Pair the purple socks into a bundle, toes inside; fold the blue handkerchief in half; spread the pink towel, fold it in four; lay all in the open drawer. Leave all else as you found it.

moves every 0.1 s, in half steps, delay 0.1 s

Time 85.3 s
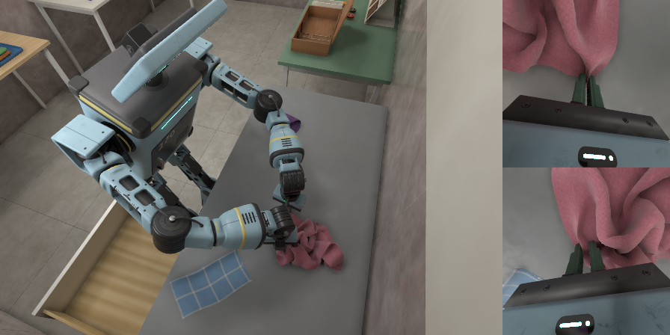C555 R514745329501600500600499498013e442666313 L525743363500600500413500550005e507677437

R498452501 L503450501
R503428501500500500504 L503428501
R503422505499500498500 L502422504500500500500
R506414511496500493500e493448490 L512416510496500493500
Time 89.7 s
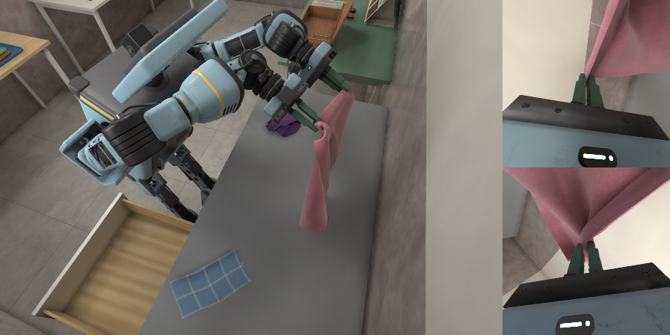C555 R536625360576538447565453560009e437604338 L559623393576538447469593521004e517633493

hold
hold
hold
hold
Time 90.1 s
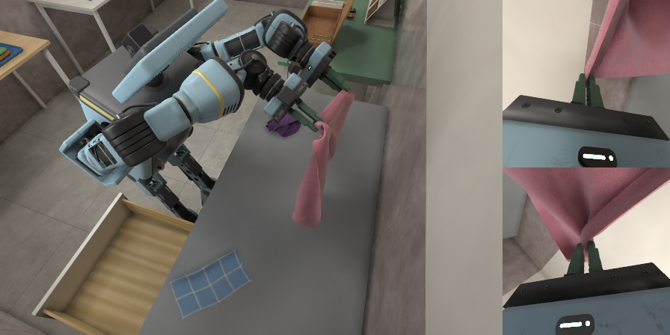C555 R536625360576538447565453560009e437604338 L559623393576538447469593521004e517633493

hold
hold
hold
hold
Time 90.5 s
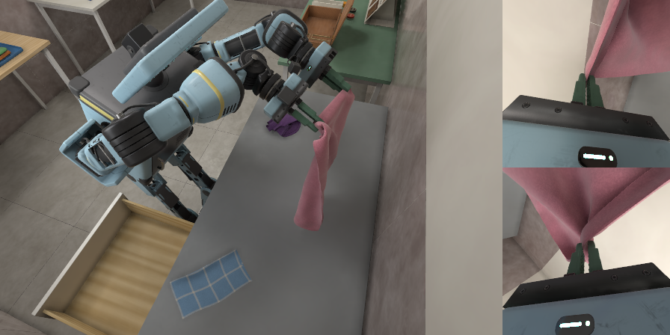C555 R536625360576538447565453560009e437604338 L559623393576538447469593521004e517633493

hold
hold
hold
hold
